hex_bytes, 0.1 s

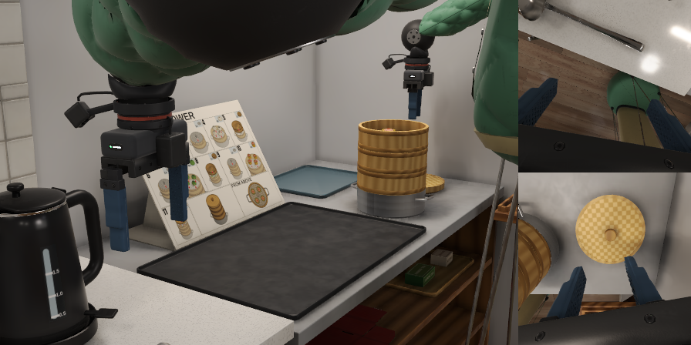R 421 317 1889, -1 100 -1, 40 1 92, 48. L -134 264 795, 0 100 0, 45 0 89, 110. Base. Camera 529, 0 25 97, 100 1 0

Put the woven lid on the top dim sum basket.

8018179548018007EB8F4805804801800800800000800800800
